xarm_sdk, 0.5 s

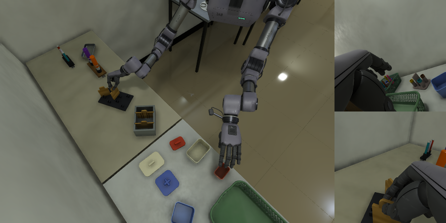R 567 -581 128, 52 -13 -84, -11 -99 8, 1, tips 15 38 124, 21 55 126, 5 53 126, -11 41 62, -27 38 56. L 817 116 269, 55 11 -83, -82 -12 -56, 96, tips 15 12 123, 26 -105 124, 5 -106 125, -16 -106 122, -40 -102 103. Base. Camera 1065 -32 996, -45 -17 -88, -32 95 -1
right.set_servo_cartesian([566.9, -581.3, 127.6, 174.5, -32.0, -3.7])
right.set_gripper_position(10)
right.move_thumb(14.9, 38.0, 124.0)
right.move_index(21.1, 54.7, 125.6)
right.move_middle(5.0, 53.4, 125.6)
right.move_ring(-11.4, 40.5, 62.0)
right.move_little(-27.1, 37.7, 56.2)
left.set_servo_cartesian([816.5, 116.3, 268.8, -146.0, 1.6, -80.9])
left.set_gripper_position(850)
left.move_thumb(15.0, 12.0, 123.1)
left.move_index(25.9, -105.4, 124.4)
left.move_middle(5.0, -106.2, 125.3)
left.move_ring(-16.1, -106.3, 121.7)
left.move_little(-39.7, -102.0, 103.2)
base.move(0.0, 0.0, 0.0)

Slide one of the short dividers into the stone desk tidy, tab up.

right.set_servo_cartesian([509.6, -558.1, 215.2, 174.9, -32.2, 1.9])
right.set_gripper_position(0)
right.move_thumb(16.2, 51.6, 119.4)
right.move_index(20.6, 48.5, 123.5)
right.move_middle(5.0, 46.6, 122.4)
right.move_ring(-11.5, 41.5, 56.5)
right.move_little(-27.2, 38.2, 53.2)
left.set_servo_cartesian([816.2, 116.3, 268.7, -146.0, 1.6, -80.9])
base.move(0.1, -0.1, 0.0)
